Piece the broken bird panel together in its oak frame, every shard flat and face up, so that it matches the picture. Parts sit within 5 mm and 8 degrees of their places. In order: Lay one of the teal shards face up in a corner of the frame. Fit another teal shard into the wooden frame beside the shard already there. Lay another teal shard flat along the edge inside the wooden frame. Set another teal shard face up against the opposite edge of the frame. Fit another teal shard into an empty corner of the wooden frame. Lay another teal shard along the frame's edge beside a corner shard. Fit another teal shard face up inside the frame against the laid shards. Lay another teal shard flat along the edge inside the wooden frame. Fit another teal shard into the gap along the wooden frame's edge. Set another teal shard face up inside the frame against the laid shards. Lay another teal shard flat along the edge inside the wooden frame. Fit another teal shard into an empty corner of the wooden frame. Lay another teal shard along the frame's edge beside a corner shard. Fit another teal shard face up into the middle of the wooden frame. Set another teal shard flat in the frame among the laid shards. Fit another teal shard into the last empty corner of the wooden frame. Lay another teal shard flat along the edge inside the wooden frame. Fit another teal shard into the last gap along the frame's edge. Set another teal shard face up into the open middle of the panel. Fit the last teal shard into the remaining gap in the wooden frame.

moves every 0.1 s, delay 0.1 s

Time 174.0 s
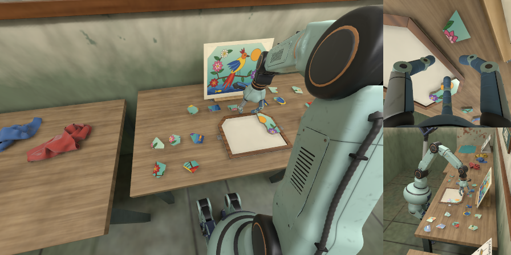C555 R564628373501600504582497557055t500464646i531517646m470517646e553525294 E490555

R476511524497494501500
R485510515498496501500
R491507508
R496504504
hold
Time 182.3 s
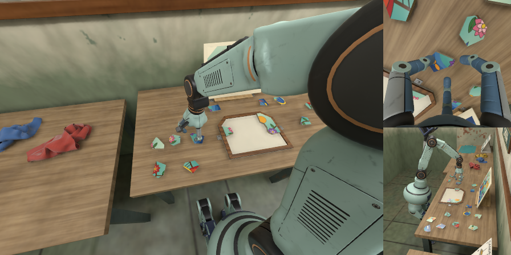C555 R493626330494600499470499595057t500464646i531519646m469519646e536514272 E490555

R442503489500513498500
R444506489500513498500
R447508489500512498500
R455509491500511498500
R466510493500508499500
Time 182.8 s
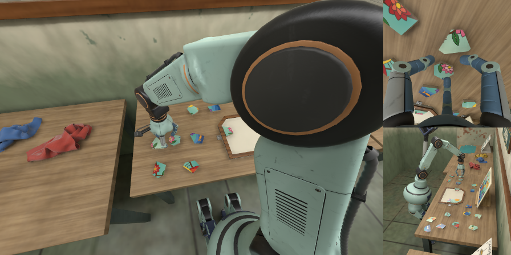C555 R464629324500600500492500600057t500464646i531519646m469519646e521520278 E490555

R477509496500505500500
R487506497500503500500
R494502499
hold
hold
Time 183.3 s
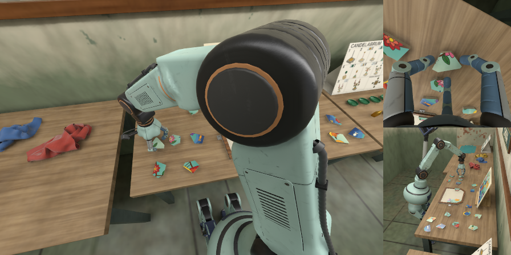C555 R456632323501600500498500600057t500464646i532519646m469519646e515523279 E490555

hold
R501508500500500501500
R501515499t500505500i496497500m505497500
R500514500t500501500i498498500m502498500
R500509500t500509498i488493497m512493497
